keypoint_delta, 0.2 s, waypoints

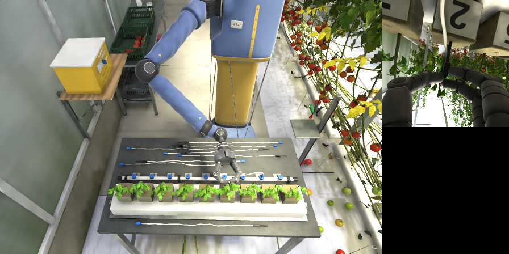R 146 1056 524, 10 21 -97, 98 13 13, 3, tips 0 -15 158, 15 16 160, -15 4 160. Base. Camera 2056, -3 77 64, 100 4 0

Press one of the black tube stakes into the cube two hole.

R501510503503491499495489497t500505498i500495498m500496498 B500500500
